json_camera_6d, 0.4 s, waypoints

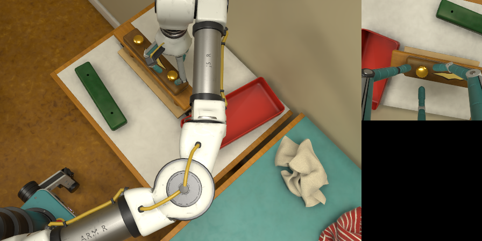R -23 -133 951, -4 33 94, -39 -87 29, 53, tips 0 -32 200, 29 17 200, -29 17 200. Camera 1018, 3 -33 -94
{"arm": {"position": [-0.023, -0.133, 0.951], "rotation": [-0.921, 0.355, -0.162, -0.388, -0.874, 0.293], "gripper": 0.053, "thumb": [0.000, -0.032, 0.200], "index": [0.029, 0.017, 0.200], "middle": [-0.029, 0.017, 0.200]}}

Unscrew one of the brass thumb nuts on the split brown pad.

{"arm": {"position": [-0.024, -0.126, 0.977], "rotation": [-0.923, 0.352, -0.159, -0.384, -0.875, 0.293], "gripper": 0.037, "thumb": [0.000, -0.029, 0.199], "index": [0.025, 0.015, 0.200], "middle": [-0.025, 0.015, 0.200]}}
